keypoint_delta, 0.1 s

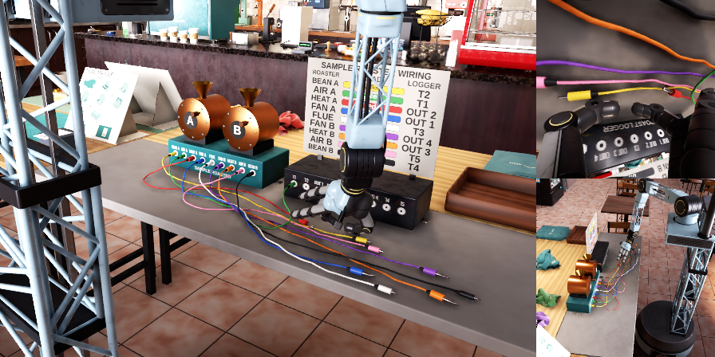R 208 564 1123, -2 85 53, -90 -24 36, 17, tips 0 -21 158, 30 121 160, 0 19 160, -30 124 157. Base. Camera 586, 1 36 93, 100 -3 0

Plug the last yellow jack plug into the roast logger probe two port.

R500479501511501496504500503t500500500i500504496m500500499r500499501 B500500500
